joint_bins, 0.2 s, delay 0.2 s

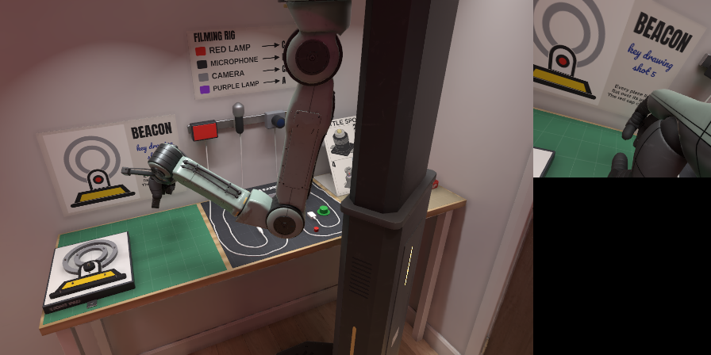R joints -30 3 119 -39 -92 67, 562 127 941, 28 9 -96, 69 -71 14, 13, tips 22 34 128, 23 78 130, 8 53 90, -13 48 80. Torso joints 678. Base. Camera -313 674 1493, 55 -70 -45, -80 -60 -3

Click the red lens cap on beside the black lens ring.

158 117 145 156 141 84 28 128 128 128 128 128 128 128 128 128 128 128 128 128 128 128 128
